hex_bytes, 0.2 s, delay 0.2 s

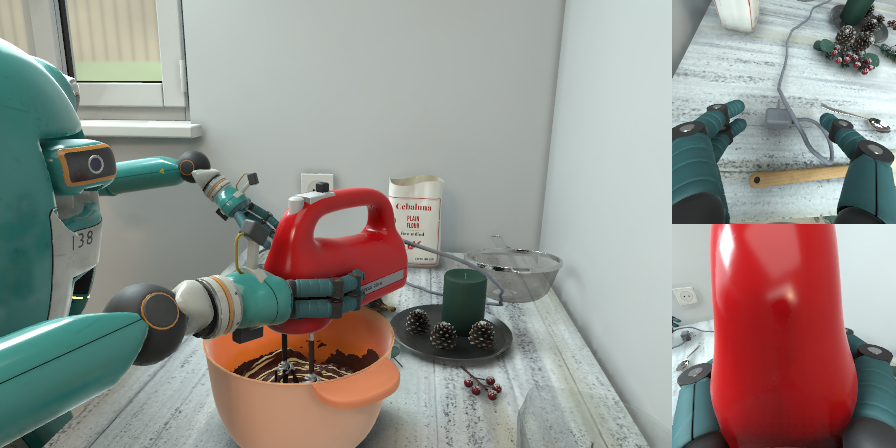R -13 234 602, 67 10 74, 74 -1 -67, 70, tips 0 -43 146, 12 43 147, -12 45 147. L -141 340 1117, 74 64 -21, -19 -11 -98, 83, tips 0 49 146, 12 -51 147, -12 -51 147. Base. Camera 1195, 0 27 96, 100 0 0

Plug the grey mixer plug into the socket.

8008008008008008008F38008008008008008008008008007827E887D80080080063980080F802800800800800800800800800800
